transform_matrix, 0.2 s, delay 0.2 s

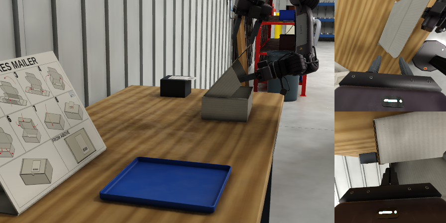R 527 -115 106, 95 6 -31, -5 100 3, 2. L 487 92 280, 27 -7 -96, -88 -43 -21, 50. Base. Camera 220 1622 400, 32 -92 -23, -94 -33 0
right matrix: -0.314 -0.051 0.948 0.527 0.016 0.998 0.059 -0.115 -0.949 0.033 -0.313 0.106; gripper: 0.002
left matrix: 0.398 -0.877 0.270 0.487 -0.900 -0.430 -0.071 0.092 0.178 -0.215 -0.960 0.280; gripper: 0.050
base: 0.000 0.000 0.000

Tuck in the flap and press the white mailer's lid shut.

right matrix: -0.311 -0.050 0.949 0.527 0.018 0.998 0.058 -0.115 -0.950 0.035 -0.309 0.106; gripper: 0.000
left matrix: 0.183 -0.965 0.189 0.509 -0.982 -0.189 -0.013 0.033 0.048 -0.183 -0.982 0.279
